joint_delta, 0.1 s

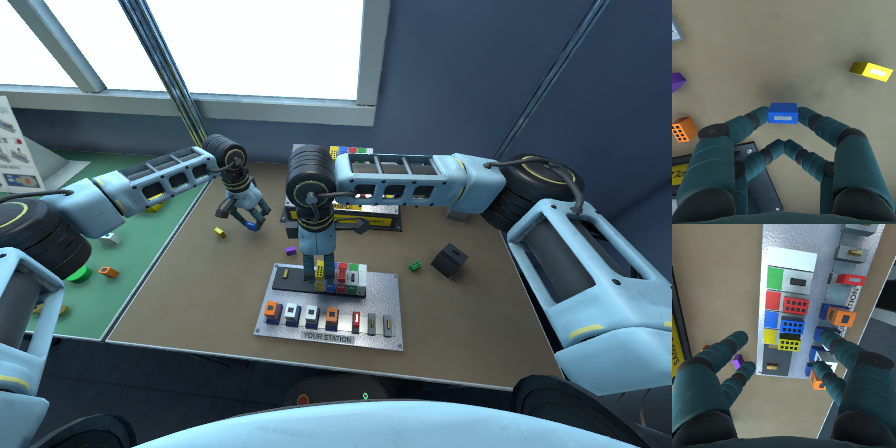R joints 85 18 -85 108 -92 95 92, 366 11 128, -3 -1 -100, -100 3 3, 71, tips 19 -44 131, 19 43 131, -19 40 131, -19 -40 131. L joints 83 36 -93 76 -94 82 106, 559 201 47, 0 0 -100, 41 91 0, 21, tips 19 18 130, 19 -20 131, -19 -5 126, -19 5 125. Torso joints 656. Base. Camera 130 -3 550, 62 -5 -78, -7 -100 0

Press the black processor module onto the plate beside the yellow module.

R507607514569517514256501t500500500i500501500m500504500r500496500 L569517506625541561514485t500474488i500539477m500521486r500478487 T498 B500500500
